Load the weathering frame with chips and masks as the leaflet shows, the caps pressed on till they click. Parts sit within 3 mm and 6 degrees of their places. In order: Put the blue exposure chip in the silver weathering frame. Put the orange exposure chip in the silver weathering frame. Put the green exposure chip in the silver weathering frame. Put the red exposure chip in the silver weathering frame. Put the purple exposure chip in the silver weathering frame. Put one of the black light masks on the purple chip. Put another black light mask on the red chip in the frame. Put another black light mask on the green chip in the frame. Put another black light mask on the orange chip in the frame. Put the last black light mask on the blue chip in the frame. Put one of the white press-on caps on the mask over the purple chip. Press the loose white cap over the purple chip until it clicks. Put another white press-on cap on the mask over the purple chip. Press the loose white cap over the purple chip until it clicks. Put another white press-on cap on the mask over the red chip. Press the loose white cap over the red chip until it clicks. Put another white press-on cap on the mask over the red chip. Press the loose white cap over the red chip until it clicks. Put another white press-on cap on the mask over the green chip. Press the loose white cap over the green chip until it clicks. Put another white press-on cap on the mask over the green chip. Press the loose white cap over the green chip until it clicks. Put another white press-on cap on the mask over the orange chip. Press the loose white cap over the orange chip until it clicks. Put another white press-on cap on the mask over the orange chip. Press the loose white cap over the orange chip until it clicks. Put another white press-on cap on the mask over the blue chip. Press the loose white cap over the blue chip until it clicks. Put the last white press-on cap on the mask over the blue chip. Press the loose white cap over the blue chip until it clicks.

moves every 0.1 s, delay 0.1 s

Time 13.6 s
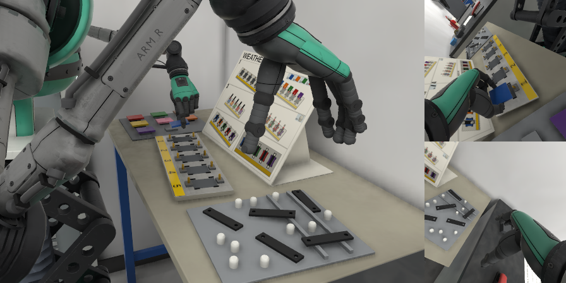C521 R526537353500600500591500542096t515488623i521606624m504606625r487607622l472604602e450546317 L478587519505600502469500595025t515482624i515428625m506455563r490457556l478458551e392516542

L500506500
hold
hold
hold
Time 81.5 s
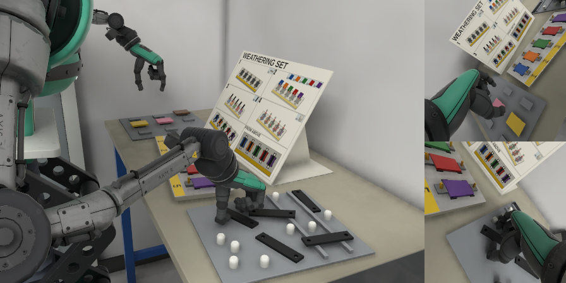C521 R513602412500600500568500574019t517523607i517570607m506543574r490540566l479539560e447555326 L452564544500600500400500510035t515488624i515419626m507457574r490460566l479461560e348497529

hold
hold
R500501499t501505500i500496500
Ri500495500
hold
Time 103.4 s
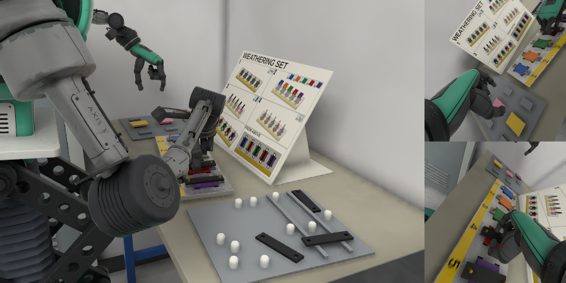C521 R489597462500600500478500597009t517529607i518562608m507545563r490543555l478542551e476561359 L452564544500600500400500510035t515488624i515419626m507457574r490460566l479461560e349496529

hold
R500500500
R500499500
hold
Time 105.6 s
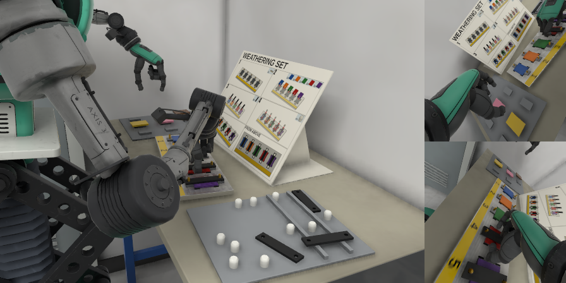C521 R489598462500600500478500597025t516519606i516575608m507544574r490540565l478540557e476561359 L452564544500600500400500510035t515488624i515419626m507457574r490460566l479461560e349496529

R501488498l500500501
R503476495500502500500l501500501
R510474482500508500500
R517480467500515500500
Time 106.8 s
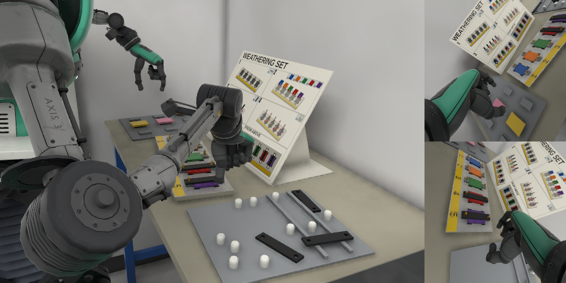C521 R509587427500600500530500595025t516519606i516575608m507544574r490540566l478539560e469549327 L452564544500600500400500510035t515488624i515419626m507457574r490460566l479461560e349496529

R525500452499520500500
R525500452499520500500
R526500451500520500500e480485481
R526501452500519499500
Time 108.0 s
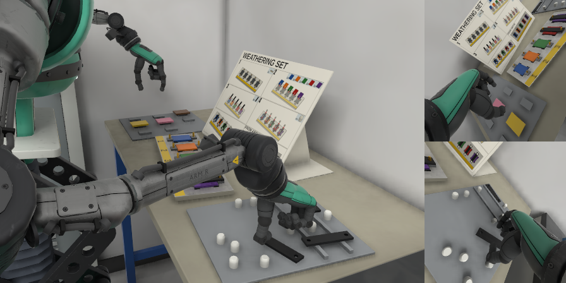C521 R530596388499600500573500568025t516519606i516575608m507544574r490540566l478539560e454539312 L452564544500600500400500510035t515488624i515419626m507457574r490460566l479461560e349497529

R500500500
hold
hold
R500507500t501504500i501495500
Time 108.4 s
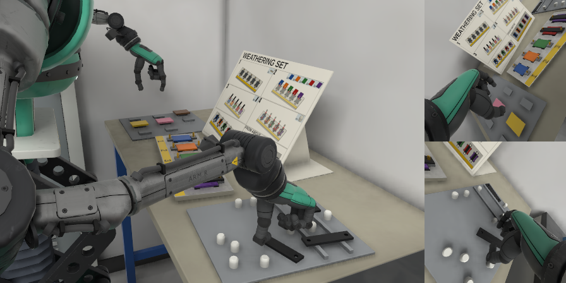C521 R530596388499600500574500567025t516519606i516575608m507544574r490540566l478539560e453539312 L452564544500600500400500510035t515488624i515419626m507457574r490460566l479461560e349497529

R500515500499501499500
R500517500i501495500
R499513501i500495500
R499507500t500502500i500495500
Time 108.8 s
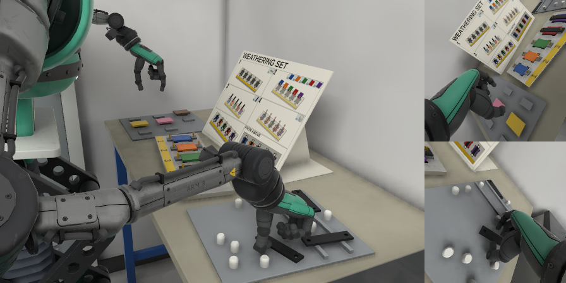C521 R530601388500600500575500567018t517523606i517569608m507544574r490540566l478539560e453541313 L452564544500600500400500510035t515488624i515419626m507457574r490460566l479461560e349497529

R500503500t500503500i500495500
Rt500504500i500495500
Rt501504500i501495500
Rt501504500i501495500
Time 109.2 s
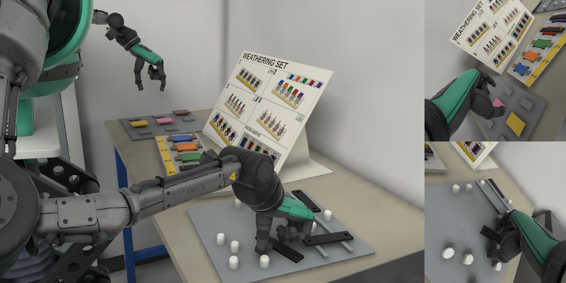C521 R530602388500600500575500567011t517527607i518563608m507544574r490540566l478539560e453542314 L452564544500600500400500510035t515488624i515419626m507457574r490460566l479461560e349496529

Rt500498500i501495500
Rt500500499i500499499
Rt500503498i500498498m500500499r500500498l501501498
Rm500500497r500500497
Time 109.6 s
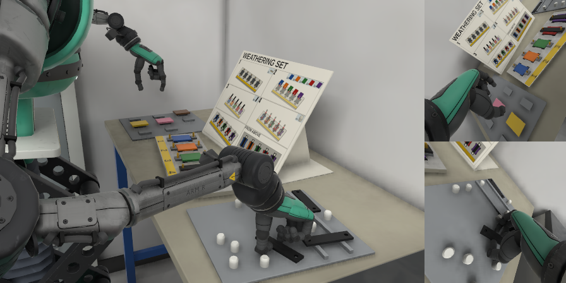C521 R530602388500600500575500567010t517527606i518561607m507544574r490540566l478539560e453542314 L452564544500600500400500510035t515488624i515419626m507457574r490460566l479461560e349497529

Rt500504499i500497499r500500497l501500497
R500500500i500495499m500500497r500500497l500500498
Rt500503499i501494499m500500497r500500497l500500498
Rt500503498i501494498m500500497r500500497l500500498
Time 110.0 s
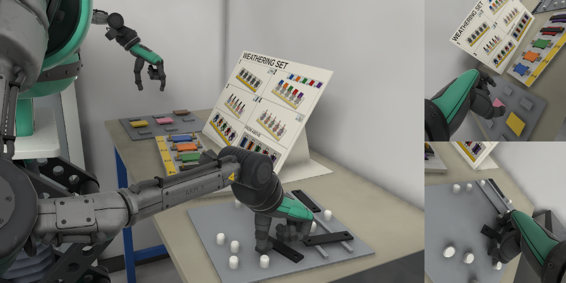C521 R530602388500600500575500567009t517529607i518562608m507544570r490540562l479540556e452542314 L452564543500600500400500510035t515488624i515419626m507457574r490460566l479461560e349497529

R500494500m500500497r500500497l501501498
R500481500500499500500
R498468506500496500500m500500497r500501497l500501498
R493462517500490500500
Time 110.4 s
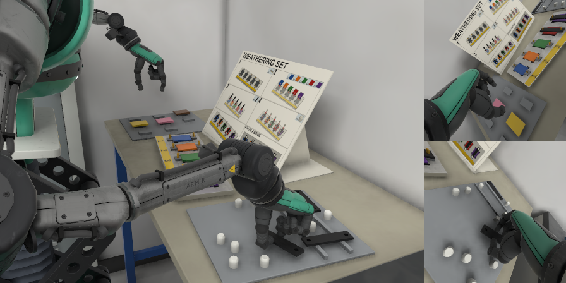C521 R530597388500600500574500567008t518530607i518562608m507544567r490540559l479540554e453541313 L452564543500600500400500510035t515488624i515419626m507457574r490460566l479461560e349497529

R487468530500486500500m500500497r500501498l500500498
R481482541500483500500
R478495547500483501500m500501498r500501499l500501498
R477500549500483501500
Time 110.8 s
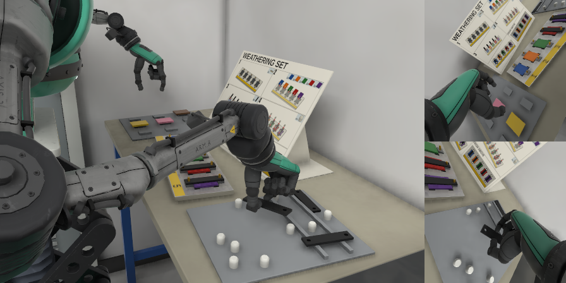C521 R522587404501600499557500582009t518530607i518562608m507544563r490541557l478541552e462538314 L452564544500600500400500510035t515488624i515419626m507457574r490460566l479461560e348496529

R477500550501483501500
R476500550501482500500r499501499
R476500551501483500500
R476500551501483500500e513526537
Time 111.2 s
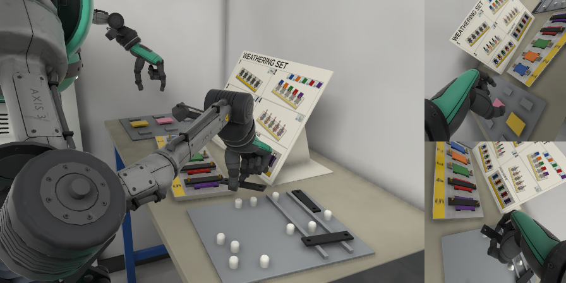C521 R514587421500600499538501593009t518530607i518562608m507545563r490542556l478542551e468545322 L452564543500600500400500510035t515488624i515419626m507457574r490460566l479461560e349497529

R476499550501483500500
R476499550501483500500
R477500550500483500500
R477500550500483501500
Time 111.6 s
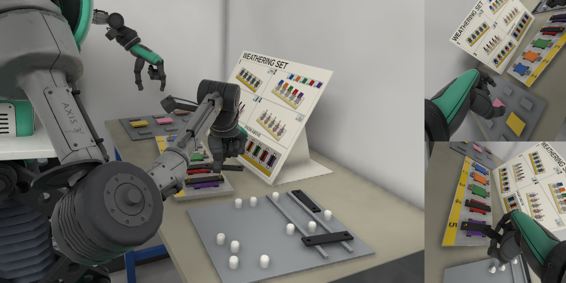C521 R504587441501600500515500599009t518530607i518562608m507545563r490543556l478542551e474554337 L452564544500600500400500510035t515488624i515419626m507457574r490460566l479461560e349497529

R476499549500483501500
R476499549501483500500
R476499550501483500500
R476499550501483500500
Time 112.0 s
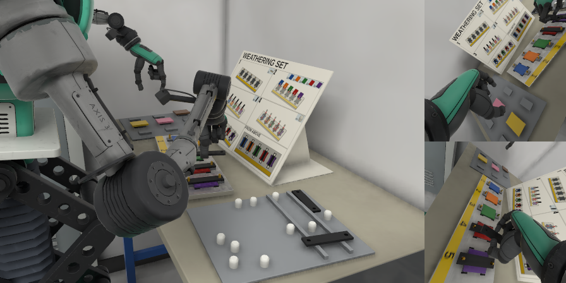C521 R494587461500600500491501600009t518530607i518562608m507545563r490543556l478542551e479558356 L452564544500600500400500510035t515488624i515419626m507457574r490460566l479461560e349496529

R478502546501486500500
R481507539501491500500
R487510527
R493511514
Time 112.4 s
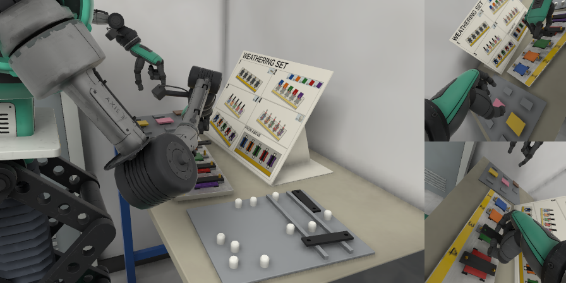C521 R485590480500600500474500596009t518530607i518562608m507545563r490543556l478542551e481559377 L452564544500600500400500510035t515488624i515419626m507457574r490460566l479461560e349497529

R498509504
R500507500
hold
hold
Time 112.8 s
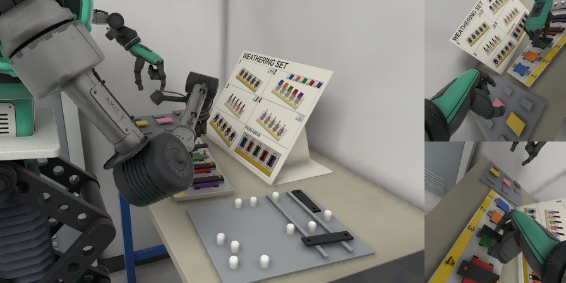C521 R484593481500600500474500597009t518530607i518562608m507545563r490543556l478542551e480559377 L452564543500600500400500510035t515488624i515419626m507457574r490460566l479461560e349497529

hold
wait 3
R500501499500499500500
R501503499500496500500
R501504498500496500500
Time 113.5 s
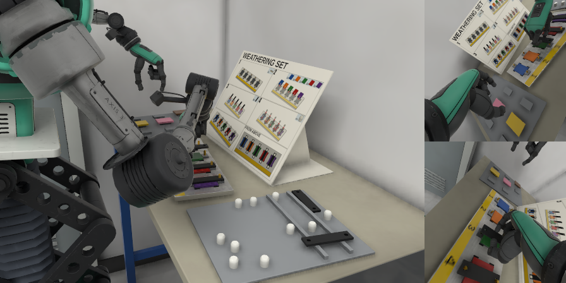C521 R485593481500600500472500596009t518530607i518562608m507545563r490543556l478542551e480559377 L452564544500600500400500510035t515488624i515419626m507457574r490460566l479461560e349497529

R500504499
R500504499
R500505500t499502498i501493496
R500505500
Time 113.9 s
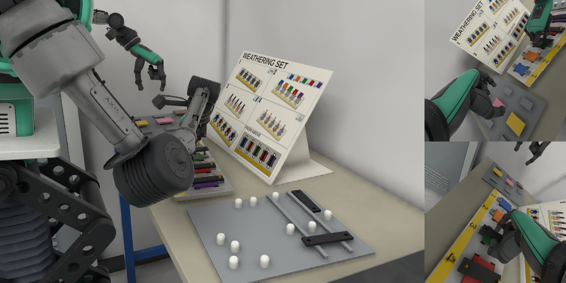C521 R485595480500600500470500595009t518530607i518562608m507545563r490543556l478542551e480559377 L452564544500600500400500510035t515488624i515419626m507457574r490460566l479461560e349497529

R500505500
R500504500
R500505499
R500505499
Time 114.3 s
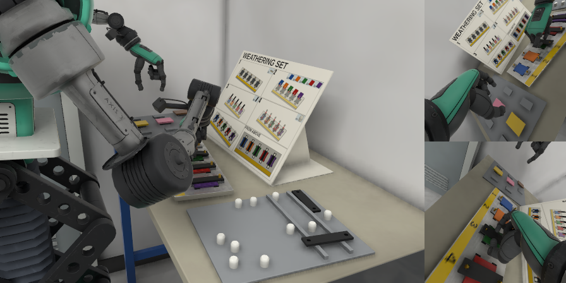C521 R485597481500600500470500595009t518529607i518562608m507545563r490543556l478542551e479560377 L452564544500600500400500510035t515488624i515419626m507457574r490460566l479461560e349497529

R500505499
R500504499
hold
hold
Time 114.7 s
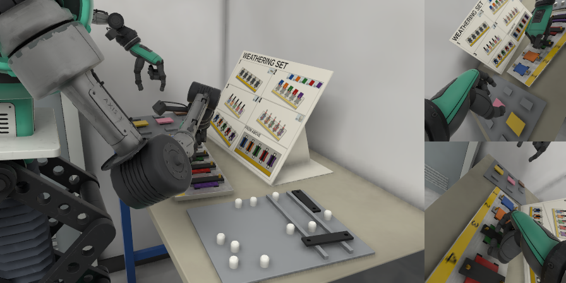C521 R485598480500600500470500595009t518530606i518563608m507545563r490543556l478542551e479560376 L452564544500600500400500510035t515488624i515419626m507457574r490460566l479461560e349496529

Rt500501499i501496498
Rt500500501i500499500
Rt500499500i500501500
R500501500t500498500i500502500
Rt500497501i500503500
Rt499496500i499503500
Rt499496500i499504501
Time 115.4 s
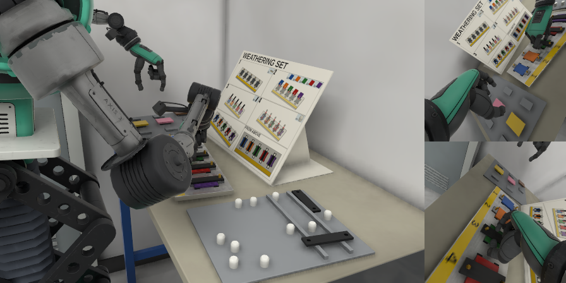C521 R485598480500600500470500595012t518528607i518564607m507545563r490543556l478542551e479560376 L452564544500600500400500510035t515488624i515419626m507457574r490460566l479461560e349497529

Ri499504501
Ri499504501
Rt500501500
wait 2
R500500500
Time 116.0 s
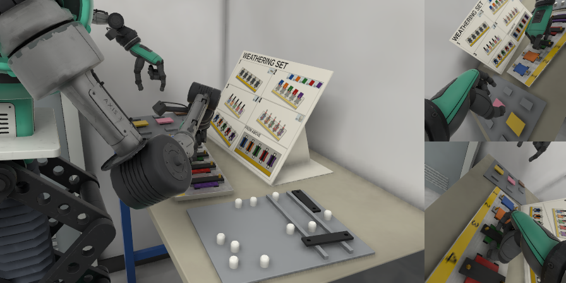C521 R485598480500600501470500595016t517525606i517569608m507545563r490543556l478542551e479560376 L452564544500600500400500510035t515488624i515419626m507457574r490460566l479461560e349497529

R500499500
R501492499
R502480497i500500501
R508472488i500499500m500499504r500498502l500499501
R518474474m500498507r500498506l501498506
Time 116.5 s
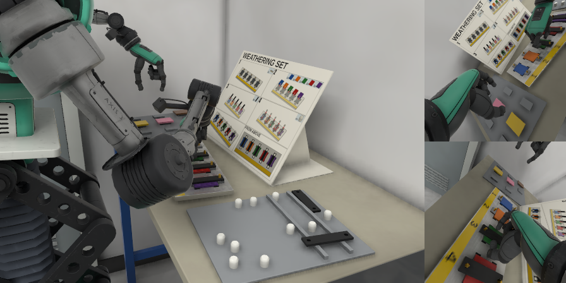C521 R485593480500600500470500595017t517525606i517569608m507545563r490542556l478542551e481559375 L452564544500600500400500510035t515488624i515419626m507457574r490460566l479461560e348497529

R527482461m500499508r500500505l500499504
R531492455500501501500m500500506r500500503l500499503
R532498453m500501504r500500502l501498503
R533500452499501500500m499500503r500500502e500493463
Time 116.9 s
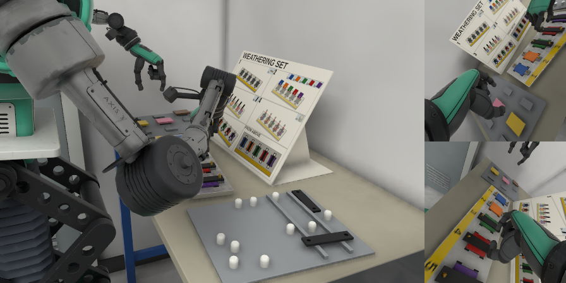C521 R494587467500600501471499596016t517525606i517569608m507543571r490541561l478540555e484557365 L452564544500600500400500510035t515488624i515419626m507457574r490460566l479461560e348497529

R533499453499501500500r500500502
R533500453m500500501r500500502l500500501
R533500453500501500500r500500502l500501501
R533500452r500500502
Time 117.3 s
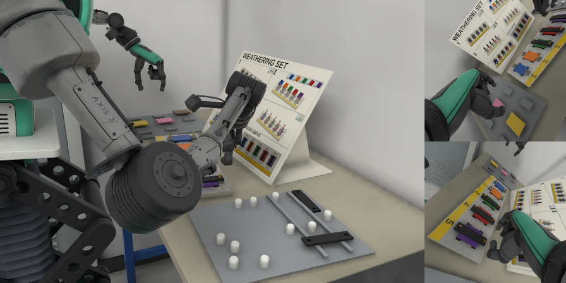C521 R510587445500600500472500596016t517525606i517569608m506543574r490541564l479538558e484552347 L452564544500600500400500510035t515488624i515419626m507457574r490460566l479461560e348497529

R533500452499501500500l500501501
R533500452499501500500r500499501
R532500453
R532500453500501501500
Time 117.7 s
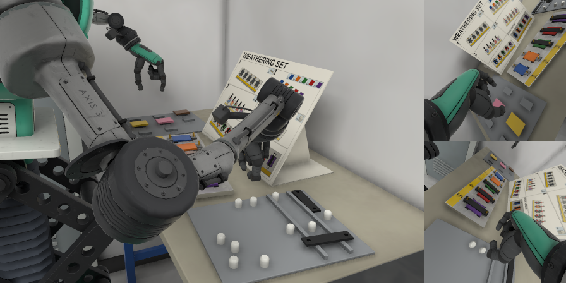C521 R523587426501600500474500596016t517525606i517569608m506543574r490540566l478539559e483546336 L452564544500600500400500510035t515488624i515419626m507457574r490460566l479461560e348497529

R533499453500502500500
R533500452
R532500452499501500500
R532500453
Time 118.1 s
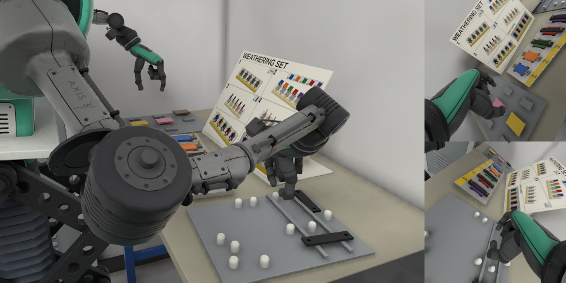C521 R535587409500600501475500597016t517525606i517569608m506543574r490540566l478539559e483542331 L452564544500600500400500510035t515488624i515419626m507457574r490460566l479461560e348497529

R529505458499501500500
R523515466
R515520477
R507518489
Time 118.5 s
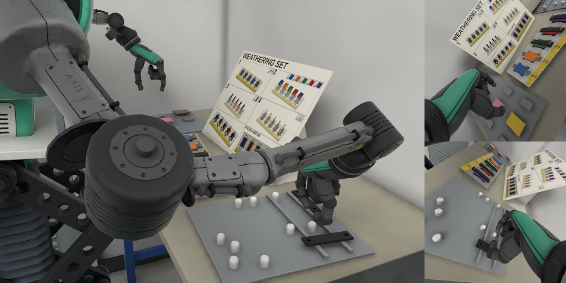C521 R547590392500600500476500597016t517525606i517569608m506543574r490540566l478539559e484539329 L452564543500600500400500510035t515488624i515419626m507457574r490460566l479461560e348497529

R502512498
R500507500500500500500
R500503500
hold
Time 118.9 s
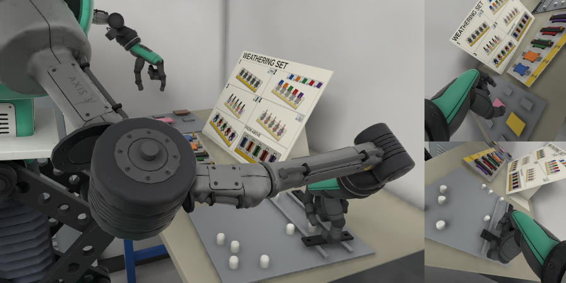C521 R549596390500600500476500597016t517525606i517569608m506543574r490540566l478539559e485540331 L452564544500600500400500510035t515488624i515419626m507457574r490460566l479461560e348497529

hold
hold
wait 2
R499504500500499500500
R498508501
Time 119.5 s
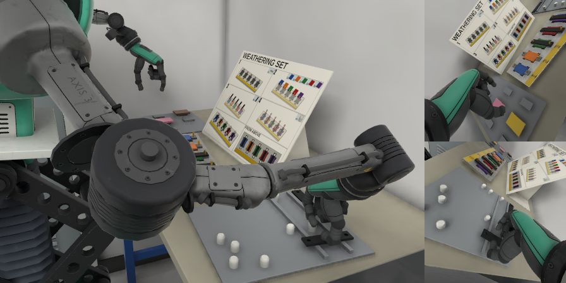C521 R549596390500600500476500597016t517525606i517569608m506543574r490540566l478539559e485540331 L452564544500600500400500510035t515488624i515419626m507457574r490460566l479461560e349497529

R498510501500499500500
R499509500
R500507500
R500504500
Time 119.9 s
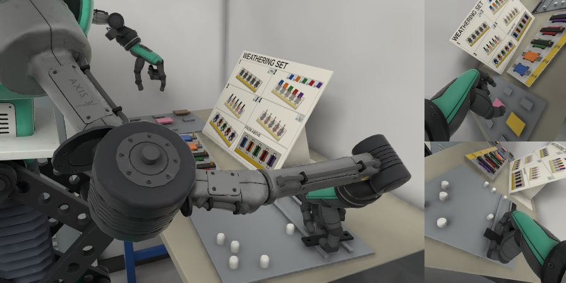C521 R549600390500600500475500597016t517525606i517569608m506543574r490540566l478539559e484541331 L452564544500600500400500510035t515488624i515419626m507457574r490460566l479461560e349497529

hold
hold
Rt501505500i501494499
hold
Ri501495500
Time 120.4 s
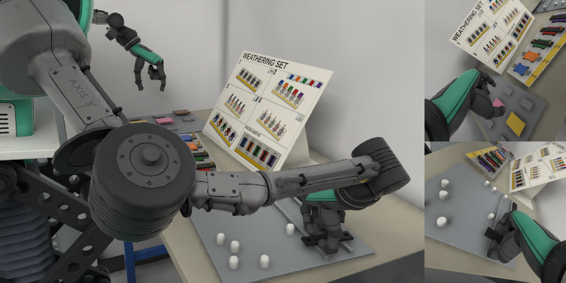C521 R549601390500600500475500597010t517529606i518564608m506543574r490540566l478539559e484542332 L452564544500600500400500510035t515488624i515419626m507457574r490460566l479461560e349497529

Rt500502500i500495500
Rt500498499i500499499
Rt500501499i501497498m500500498r500501498l501500499
Rm500500497r500500497l501500497
R500500500m500500497r500500497
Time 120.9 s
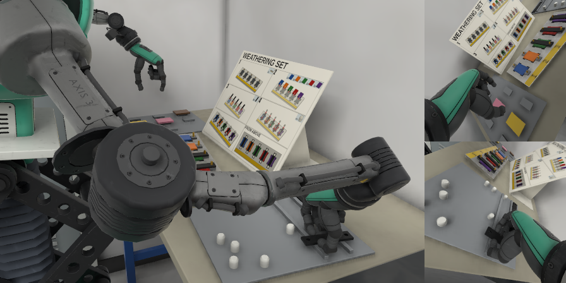C521 R549601390500600500475500597009t518529606i518563607m506544573r490540565l479539559e484542332 L452564544500600500400500510035t515488624i515419626m507457574r490460566l479461560e348497529

Rm500500497r500500497l500500497
Rm500500497
Ri500497499r500501498l500501498
Rm500500498
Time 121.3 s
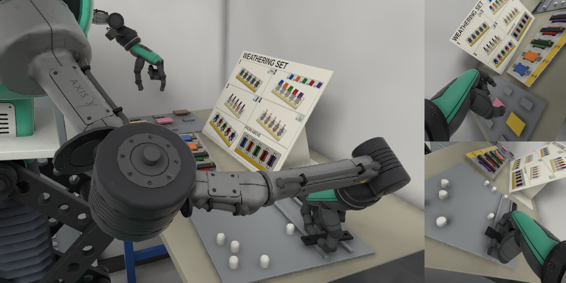C521 R549601390500600500475500597009t518530606i518563607m507544569r490540562l479539555e484542332 L452564544500600500400500510035t515488624i515419626m507457574r490460566l479461560e349497529

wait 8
Ri500499500
Rt499500500i500499500
Rt500499500i500501500
Rt500498500i500502500
Rt500497501i500503500
Rt500496500i500503500
hold
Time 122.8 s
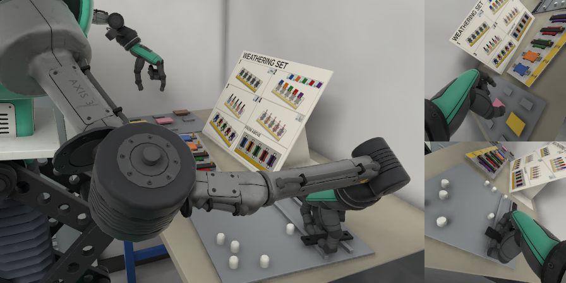C521 R549601390500600500475500597013t517527606i518566608m507544567r490541561l479540554e484542332 L452564544500600500400500510035t515488624i515419626m507457574r490460566l479461560e348497529

Rt500497500
Rt500498500
R500499500
hold
R500498500i500501500
R500495500t500501501m500500503r500500502l500500502
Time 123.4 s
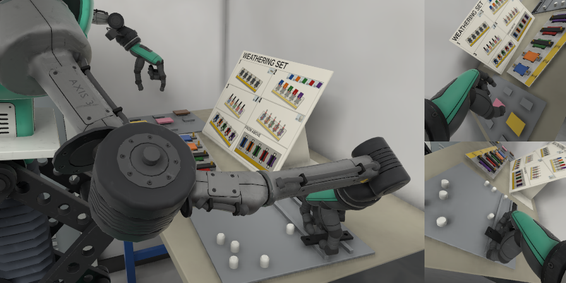C521 R549600390500600500475500597017t517524606i518567608m507544567r490541561l479540554e484542332 L452564544500600500400500510035t515488624i515419626m507457574r490460566l479461560e349497529

R500488500m500500505l500498503
R500485500t500501500m500500505r500500503
R500486500l501499503
Rm500500502r500500502
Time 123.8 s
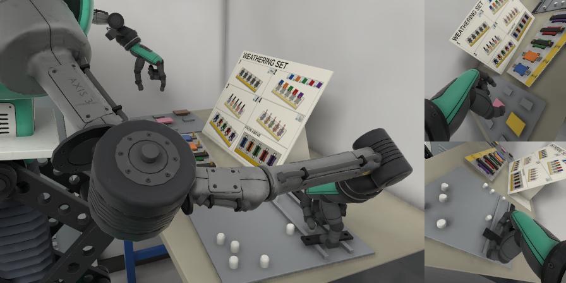C521 R549597390500600500475500597016t517525607i518568608m507543572r490541563l478539557e484540331 L452564544500600500400500510035t515488624i515419626m507457574r490460566l479461560e349497529

R500500500r500500502
R500504500
R500504500
hold
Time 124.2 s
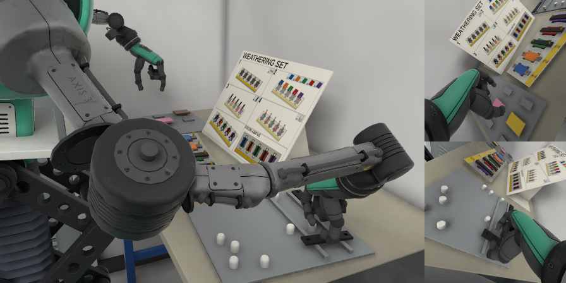C521 R549596390500600500475500597016t517525606i518568608m507543574r490541565l479539559e485540331 L452564544500600500400500510035t515488624i515419626m507457574r490460566l479461560e349497529

hold
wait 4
R500504501
R499508501
R499510501
